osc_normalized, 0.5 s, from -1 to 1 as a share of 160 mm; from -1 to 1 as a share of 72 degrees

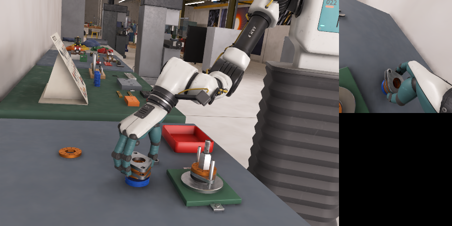R 542 -458 40, -1 -1 -100, 82 -58 -1, 51, tips 15 13 124, 24 79 125, 6 79 125, -10 43 56, -22 41 51. Base. Camera 1173 -292 333, -95 -17 -25, -20 97 11

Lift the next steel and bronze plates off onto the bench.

[0.000, 0.000, 0.000, 0.000, 0.000, 0.000, -0.42, -0.002, -0.210, 0.026, 0.008, 0.148, 0.013, 0.001, 0.136, 0.020, 0.001, -0.012, 0.022, -0.003, -0.003, 0.010, 0.000, 0.000, 0.000]
